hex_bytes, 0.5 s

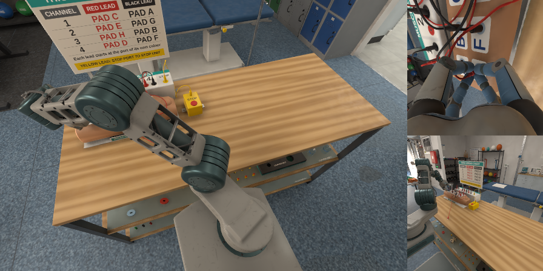R -451 585 487, -16 85 51, -49 38 -79, 6, tips 0 -15 156, 10 0 154, 0 10 153, -16 0 156. Base. Head -18 56. Camera 1527, 0 83 56, 100 0 0

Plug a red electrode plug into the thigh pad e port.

821828841800800800FFF800800800800800800800800800800800800800800800800800
